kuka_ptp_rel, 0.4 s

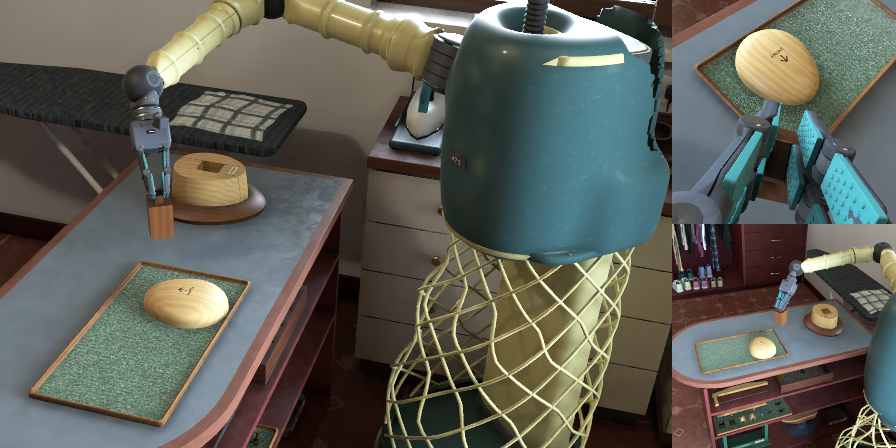R joints 107 64 64 100 131 54 -59, 755 -297 988, 10 63 -77, 98 -20 -3, 17. Torso joints 655. Base. Camera 1285 1392 1917, -43 -75 -50, -88 47 5

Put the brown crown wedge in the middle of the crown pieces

PTP_REL {A1 2.21, A2 5.77, A3 1.63, A4 -1.45, A5 3.88, A6 21.08, A7 -17.43}
GRIP(0.3)
